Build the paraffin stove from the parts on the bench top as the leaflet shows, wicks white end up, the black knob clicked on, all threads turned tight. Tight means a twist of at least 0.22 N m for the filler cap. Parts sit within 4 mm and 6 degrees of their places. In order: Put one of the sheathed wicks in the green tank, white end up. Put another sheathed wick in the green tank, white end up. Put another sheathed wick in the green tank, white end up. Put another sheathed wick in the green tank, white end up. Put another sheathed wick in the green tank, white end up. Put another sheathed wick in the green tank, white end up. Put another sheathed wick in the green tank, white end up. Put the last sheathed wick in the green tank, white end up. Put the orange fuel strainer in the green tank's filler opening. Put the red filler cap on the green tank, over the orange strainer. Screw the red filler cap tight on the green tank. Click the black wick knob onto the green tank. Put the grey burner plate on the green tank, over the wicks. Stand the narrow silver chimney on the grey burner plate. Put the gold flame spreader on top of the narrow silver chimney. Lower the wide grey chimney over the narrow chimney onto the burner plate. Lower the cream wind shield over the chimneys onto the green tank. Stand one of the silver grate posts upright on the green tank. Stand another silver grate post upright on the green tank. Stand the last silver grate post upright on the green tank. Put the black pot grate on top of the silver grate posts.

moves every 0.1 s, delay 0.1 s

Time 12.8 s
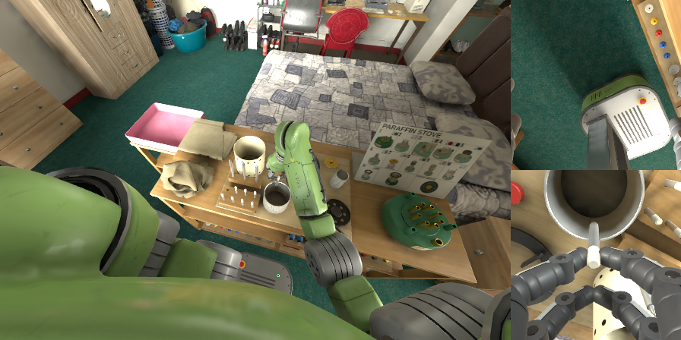C558 R522641337495599514403499474004t518489646i518509646m482503646r482492646e542606258 L373676279500600500570500571126t518574647i518426647m482426647r482574647e447623259

R570502486e517506485
R570500484e515503488
R570499483e514501490
R569498482e514499493
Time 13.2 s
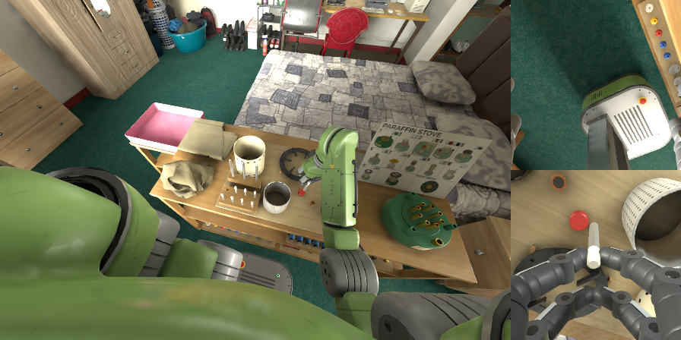C558 R551642331495599514403499474004t518489646i518509646m482503646r482492646e549609251 L373676279500600500571500571126t518574647i518426647m482426647r482574647e447622259

R569497481e514499497
R568497480e515498500
R568496480e517496503
R569495480
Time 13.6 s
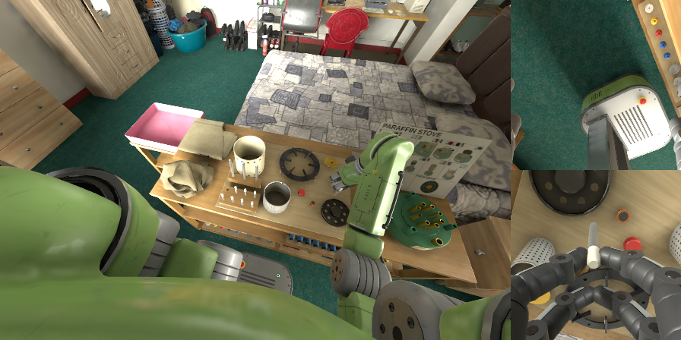C558 R579640324495599514403499474004t518489646i518509646m482503646r482492646e555608250 L373676279500600500571500571126t518574647i518426647m482426647r482574647e447622259

R568495479
R568494478
R568493477
R567493476
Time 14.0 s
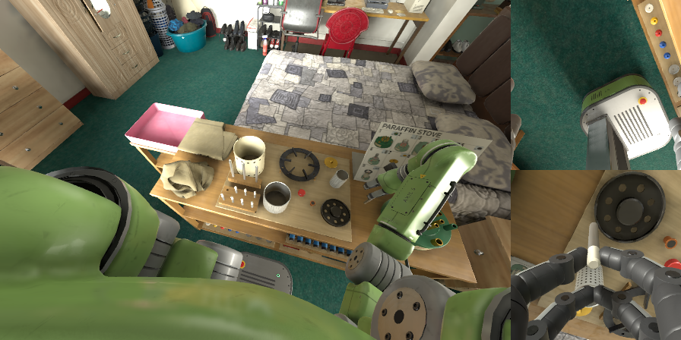C558 R604639317495599514403499474004t518489646i518509646m482503646r482492646e565604252 L373676279500600500571500571126t518574647i518426647m482426647r482574647e446622259

R567492476
R567491476e537481505 Le500501500
R565491476e539480504
R560492478e538483503
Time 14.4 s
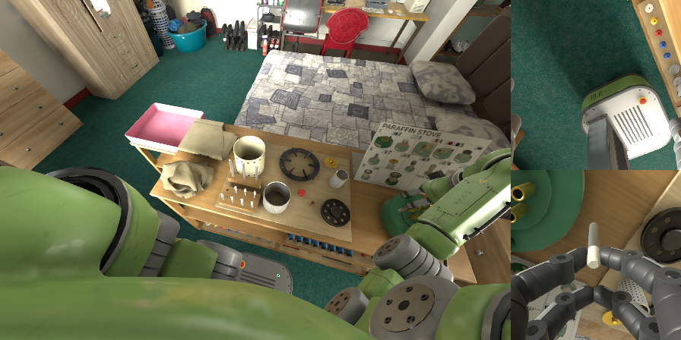C558 R636636306495599514403499474004t518489646i518509646m482503646r482492646e580598255 L373676279500600500571500571126t518574647i518426647m482426647r482574647e446623259

R552493480500500498500e535486501
R537494485e526490500
R524495489e517493499
R511497494e508497499
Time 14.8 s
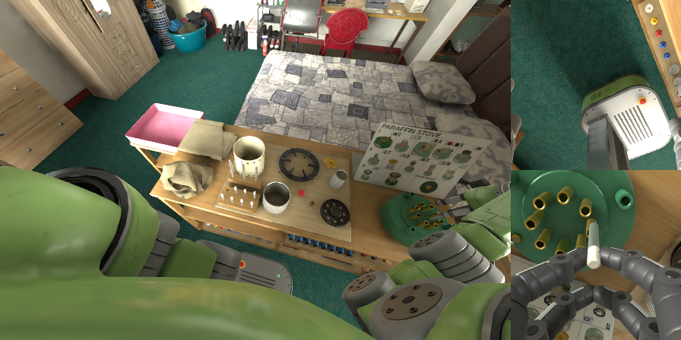C558 R657633299495599513403499474004t518489646i518509646m482503646r482492646e594591256 L373677279500600500571500571126t518574647i518426647m482426647r482574647e446623259

R503498497e503500499
hold
hold
hold
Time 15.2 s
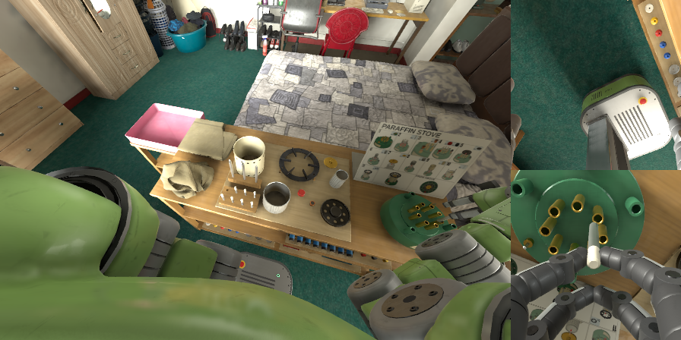C558 R660633297496599513403500474004t518489646i518509646m482503646r482492646e596590256 L373677279500600500571500571126t518574647i518426647m482426647r482574647e446623259

hold
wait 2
R498499499
hold
hold
